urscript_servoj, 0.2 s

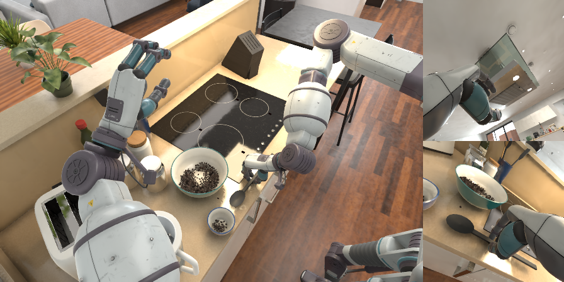R joints 104 21 -120 126 -144 85 -60, 520 42 21, 5 -3 -100, 100 -4 5, 8, tips 21 43 153, 29 71 154, 5 71 154. L joints 82 64 -57 91 20 53 84, 688 262 564, 20 -98 -10, -3 9 -100, 46, tips 21 -24 153, 30 -91 154, 6 -92 154. Torso joints 542. Camera 328 578 861, 39 -54 -75, -81 -59 0
servoj([1.8203, 0.3664, -2.1006, 2.1963, -2.5156, 1.4814, -1.0435]) # right
rq_move(238) # right
set_thumb([0.021, 0.043, 0.153]) # right
set_index([0.029, 0.071, 0.154]) # right
set_middle([0.005, 0.071, 0.154]) # right
servoj([1.4307, 1.1238, -1.0028, 1.5915, 0.3564, 0.9296, 1.4720]) # left
rq_move(156) # left
set_thumb([0.021, -0.024, 0.153]) # left
set_index([0.030, -0.091, 0.154]) # left
set_middle([0.006, -0.092, 0.154]) # left
set_torso([0.542])

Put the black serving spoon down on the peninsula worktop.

servoj([1.8145, 0.3652, -2.1045, 2.1932, -2.5229, 1.4805, -1.0404]) # right
rq_move(255) # right
set_thumb([0.024, 0.072, 0.141]) # right
set_index([0.029, 0.051, 0.145]) # right
set_middle([0.006, 0.060, 0.149]) # right
rq_move(155) # left
set_middle([0.006, -0.091, 0.154]) # left
